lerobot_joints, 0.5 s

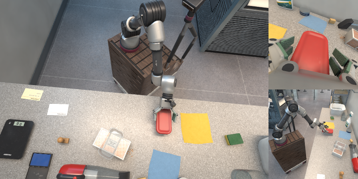R joints -70 33 115 -136 30 -26, 545 589 69, 59 60 -54, 71 -70 0, 112. Camera 855 558 971, -31 -26 -92, -75 65 7
{"j1.pos": -69.8, "j2.pos": 32.6, "j3.pos": 115.3, "j4.pos": -136.0, "j5.pos": 30.1, "j6.pos": -26.0, "grip.pos": 100}

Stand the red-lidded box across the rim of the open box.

{"j1.pos": -69.8, "j2.pos": 32.3, "j3.pos": 115.2, "j4.pos": -135.6, "j5.pos": 29.9, "j6.pos": -26.5, "grip.pos": 85}
